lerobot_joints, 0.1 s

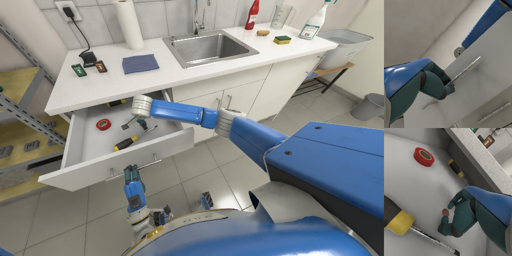R joints 56 18 -56 88 28 -76 52, 598 85 23, 0 0 -100, 95 31 0, 14, tips 17 26 107, 18 66 108, 6 44 65. L joints -29 30 -48 125 -123 -57 114, 356 125 65, 96 7 -26, -26 -2 -97, 0, tips 15 -39 123, 19 -49 123, 4 -49 123. Torso joints 496. Base. Camera 124 -23 539, 57 -19 -79, -32 -95 0
{"right_j1.pos": 55.7, "right_j2.pos": 17.7, "right_j3.pos": -55.6, "right_j4.pos": 87.7, "right_j5.pos": 27.7, "right_j6.pos": -76.1, "right_j7.pos": 51.6, "right_grip.pos": 14, "right_thumb_x.pos": 17.2, "right_thumb_y.pos": 26.5, "right_thumb_z.pos": 106.8, "right_index_x.pos": 17.8, "right_index_y.pos": 65.9, "right_index_z.pos": 107.6, "right_middle_x.pos": 6.4, "right_middle_y.pos": 44.5, "right_middle_z.pos": 64.7, "left_j1.pos": -29.2, "left_j2.pos": 29.6, "left_j3.pos": -48.4, "left_j4.pos": 125.4, "left_j5.pos": -123.3, "left_j6.pos": -57.0, "left_j7.pos": 113.6, "left_grip.pos": 0, "left_thumb_x.pos": 14.5, "left_thumb_y.pos": -39.0, "left_thumb_z.pos": 122.6, "left_index_x.pos": 19.1, "left_index_y.pos": -49.3, "left_index_z.pos": 123.2, "left_middle_x.pos": 3.5, "left_middle_y.pos": -48.7, "left_middle_z.pos": 122.9, "t1.pos": 496.3, "forward.pos": 0.0, "left.pos": 0.0, "turn_left.pos": 0.0}

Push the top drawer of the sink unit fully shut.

{"right_j1.pos": 55.6, "right_j2.pos": 17.7, "right_j3.pos": -55.7, "right_j4.pos": 87.8, "right_j5.pos": 27.5, "right_j6.pos": -76.1, "right_j7.pos": 51.7, "right_grip.pos": 27, "right_thumb_x.pos": 16.2, "right_thumb_y.pos": 17.5, "right_thumb_z.pos": 106.8, "right_index_x.pos": 15.8, "right_index_y.pos": 74.9, "right_index_z.pos": 106.6, "right_middle_x.pos": 6.4, "right_middle_y.pos": 43.5, "right_middle_z.pos": 71.7, "left_j1.pos": -29.5, "left_j2.pos": 29.7, "left_j3.pos": -48.4, "left_j4.pos": 125.9, "left_j5.pos": -123.2, "left_j6.pos": -56.7, "left_j7.pos": 113.2, "left_grip.pos": 0, "left_thumb_x.pos": 18.5, "left_thumb_y.pos": -70.0, "left_thumb_z.pos": 106.6, "left_index_x.pos": 19.8, "left_index_y.pos": -33.3, "left_index_z.pos": 115.1, "left_middle_x.pos": 4.5, "left_middle_y.pos": -45.7, "left_middle_z.pos": 121.9, "t1.pos": 496.7, "forward.pos": 0.0, "left.pos": 0.2, "turn_left.pos": 0.0}
